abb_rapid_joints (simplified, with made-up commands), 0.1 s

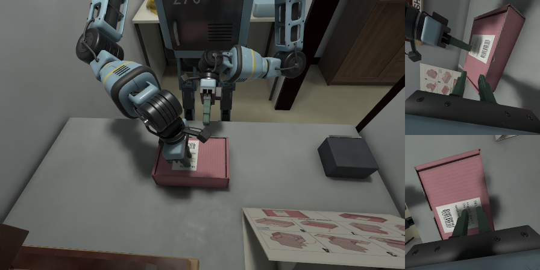R joints 70 10 -68 66 63 -83 -41, 527 -27 881, 1 17 -99, 100 0 1, 20. L joints 29 17 -70 117 -34 -84 -20, 398 24 909, 88 -3 -47, -47 -1 -88, 27. Torso joints 509. Base. Camera 814 59 1390, -60 -7 -80, -7 100 -4
T_ROB_R: MoveAbsJ [70.0,9.9,-68.3,65.8,63.0,-83.3,-40.5], v10, fine, tool0;
T_ROB_R: g_MoveTo 20.0;
T_ROB_L: MoveAbsJ [29.2,16.8,-70.1,116.8,-33.8,-84.5,-20.0], v10, fine, tool0;
T_ROB_L: g_MoveTo 27.3;
Set_torso [509.0];
Set_base [0.0,0.0,0.0];

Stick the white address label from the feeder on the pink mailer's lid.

T_ROB_R: MoveAbsJ [67.9,13.9,-68.4,77.1,62.2,-86.0,-34.2], v500, fine, tool0;
T_ROB_L: MoveAbsJ [29.0,27.5,-65.7,126.9,-21.8,-78.8,-22.4], v500, fine, tool0;
T_ROB_L: g_MoveTo 50.3;
Set_base [-0.1,-0.1,0.0];
